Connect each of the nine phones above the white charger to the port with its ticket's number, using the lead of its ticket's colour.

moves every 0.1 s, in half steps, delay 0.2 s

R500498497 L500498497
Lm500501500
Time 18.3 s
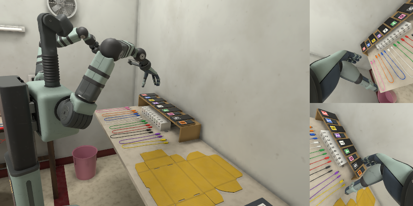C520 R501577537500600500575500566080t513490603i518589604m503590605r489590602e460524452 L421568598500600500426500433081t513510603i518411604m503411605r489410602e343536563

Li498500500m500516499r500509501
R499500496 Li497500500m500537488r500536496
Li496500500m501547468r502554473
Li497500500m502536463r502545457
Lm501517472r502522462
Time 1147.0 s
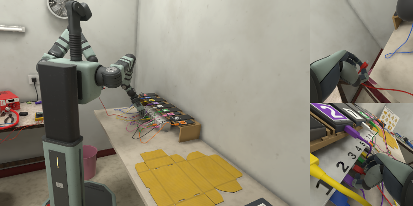C520 R492659609527595516544503410014t515521590i514558591m505537562r491534555e463553598 L412615618512599501509500400002t515472590i516453591m505462552r491464547e374512592

R481504490506498478500t499500501
R481504490507498480500i500499500
R487502494504500486500t499501501i500499500
R495500496501500495500t499501500
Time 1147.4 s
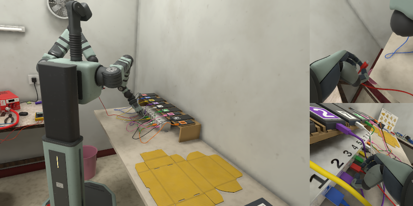C520 R490660608537591519545501411014t516521590i514558592m505537562r491534555e459556600 L412615618512599501509500400002t515472590i516453591m505462552r491464547e374512592

hold
hold
R499498498t500501500
hold
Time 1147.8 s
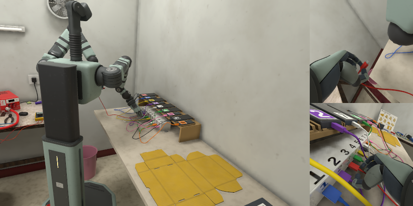C520 R489660608542588521545500411012t514522591i514557592m505537562r491534555e456558600 L412615618512599501509500400002t515472590i516453591m505462552r491464547e374512592

Rt500503500i500496500
R498496497t500505500i500495500
R497496495i501494500
Ri501495500
R496496498
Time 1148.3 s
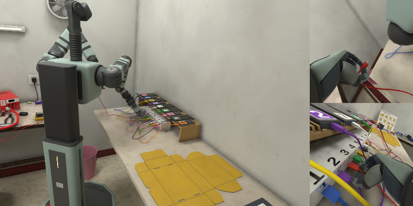C520 R489660607542588521545500411007t514525591i515553592m505537562r491534555e456557600 L412615618512599501509500400002t515472590i516453591m505462552r491464547e374512592

Rt500501500
R499498498t500502500
R502500499
R503500501500502500500t501503498i501495498
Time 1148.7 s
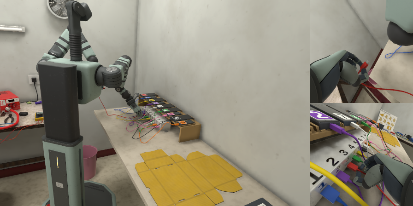C520 R488659607542588521545500411003t514527591i515549592m505537562r491534555e456557600 L412615618512599501509500400002t515472590i516453591m505462552r491464547e374512592

R506500503500506500500t502512493i503486492m500500498r500500498
R506500503500508500500t500500499i500499500m500499500r501500500
R506498503500510500500t499500501i499504501m500500501
R510498506502510499500t500499502i499505502r500500501
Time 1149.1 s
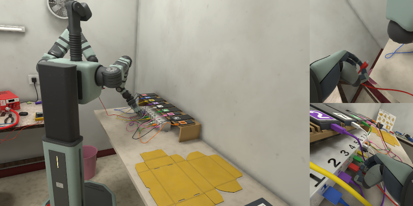C520 R489660608542588520543500410000t515531589i516545590m505537562r491534555e456557600 L412615618512599501509500400002t515472590i516453591m505462552r491464547e374512592

R514500504502508499500
R516500504500508500500
R517498506499510498500
R518498508501510497500
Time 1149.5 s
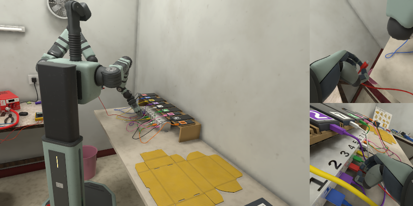C520 R490660608543589517537500407000t513531590i515549591m505537563r492534555e457558600 L411614618513599501509500400002t515472590i516453591m505462552r491464547e374512592

R515500505502510499500t503498501i500501501
R516498504
R516498504502504499500t504498502
R513498502502498499500i500500501
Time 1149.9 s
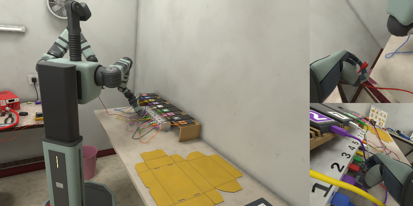C520 R491660609544589514530500405000t512532590i515550592m505537563r492534555e458560600 L411614618513599501509500400002t515472590i516453591m505462552r491464547e374512592

R506498499502488499500t505497502
R502498496502484499500i500500501
R497498495502484499500t506497502i500500501
R495498496500486500500
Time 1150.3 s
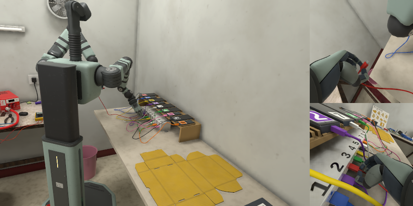C520 R490660608544588516534500406000t513531590i515549592m505537563r492534555e458559600 L412615618512599501509500400002t515472590i516453591m505462552r491464547e374512592

Ri500499499
hold
Rt502499500
Rt501500500
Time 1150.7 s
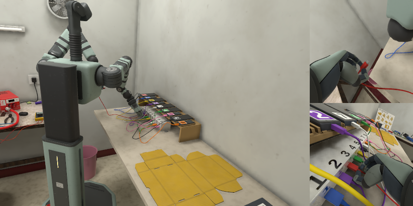C520 R490660608542588519541500409001t517529592i515549592m505537563r492534555e457558600 L412615618512599501509500400002t515472590i516453591m505462552r491464547e374512592

Rt501496500i500503500
Rt500491500i499507500
Rt500489501i499507500
Rt498495499
Rt498500499
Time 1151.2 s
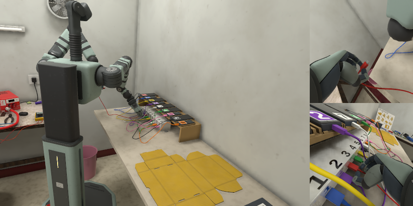C520 R490660608543588519541500409008t517524591i515553592m505537563r492534555e457558600 L412615618512599501509500400002t515472590i516453591m505462552r491464547e374512592

Rt498502499
R494492497 L498504497
R485480495 L498514497
R477460497 L498522497
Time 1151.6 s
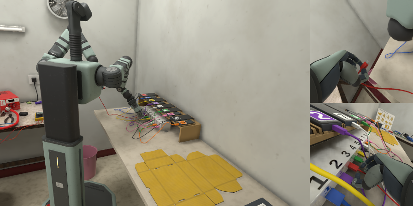C520 R490659608543588519541500409011t515522591i514556592m505537563r492534555e457558600 L412615618512599501509500400002t515472590i516453591m505462552r491464547e374512592

R473440502 L500522496
R474422506 L500522496
R476410507 L497522495
R486404504499498498500 L498516497
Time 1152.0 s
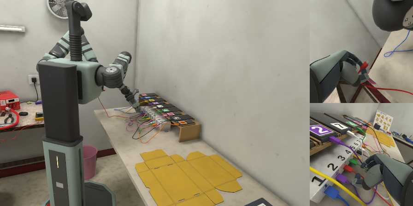C520 R485649608542588519541500409011t515523590i514556592m505537563r492534555e455550599 L412619618512599501509500400002t515472590i516453591m505462552r491464547e377514593

R501406497499496498500
R515422489500488500500t500498500i500502500
R523444484502476499500
R527458482502466499500
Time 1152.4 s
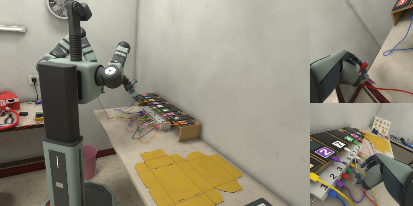C520 R484629609543588521544500410011t515522590i514556592m505537563r492534555e453534593 L412622617512599501509500400002t515472590i516453591m505462552r491464547e380516594

R529462483500464500500 L499500498
R531464482500466500500 L502500503500498500500
R531466482502464499500 L511498515500492500500e501510513
R533466481502464499500 L524496530500492500500e496522530
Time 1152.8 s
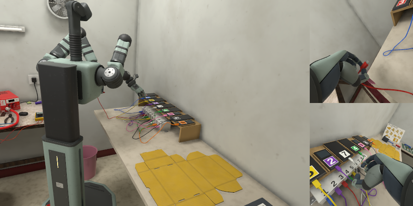C520 R490620606536588531565500424014t514521590i514558592m505537563r492534555e456522584 L412622618512599501510500400002t515472590i516453591m505462552r491464547e380516594

R535468480502466499500 L537496543e497526534
R533470481502466499500 L546496554e502524524
R534468478502464499500 L552494562e510524517
R532468479502466499500 L551494560e514524515
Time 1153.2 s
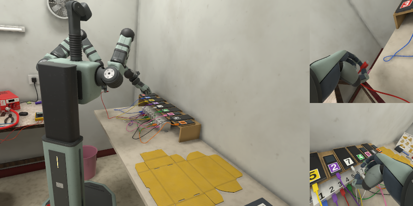C520 R498612602527587541583500444014t514521590i514558592m505537563r492534555e461513574 L419622626512599501514500401002t515472590i516453591m505462552r491464547e380520598

R530470480502468499500 L548494555e510532522
R521478485500476500500 L542494548e508536525
L530496540
L520498530
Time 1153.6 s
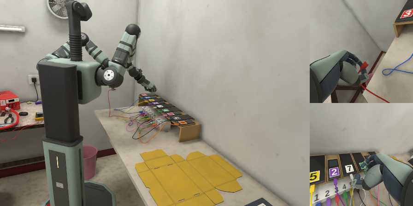C520 R505606598517587547594500466014t514521590i514558592m505537563r492534555e470507560 L430621639512599501514500401002t515472590i516453591m505462552r491464547e382526602

R496498500501500497500 L511498519
L507498508
R498498497500500500500
hold
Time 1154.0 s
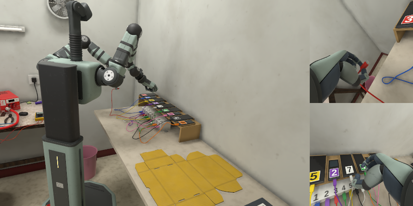C520 R505605598516587547595500469014t514521590i514558592m505537563r492534555e472506557 L434621645512599501514500401002t515472590i516453591m505462552r491464547e384530604

hold
L497498499
hold
R496498500 L496498500t501492497
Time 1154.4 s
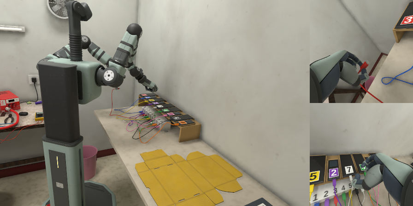C520 R505605598516587547595500469014t514521590i514558592m505537563r492534555e473506557 L435621645512599502514500401002t515472590i516453591m505462552r491464547e384530604

L495498499
L495498499
hold
L497498499
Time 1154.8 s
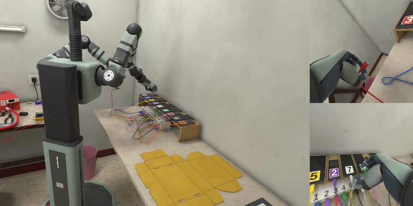C520 R505605598516587547595500469014t514521590i514558592m505537563r492534555e472506557 L435621645512599502514500401002t515472590i516453591m505462552r491464547e384530604

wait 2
L496498500
L493498500500498500500 B500500498
L491498501 B500500497
L489498502500498500500 B500500495
L488498503 B500500494
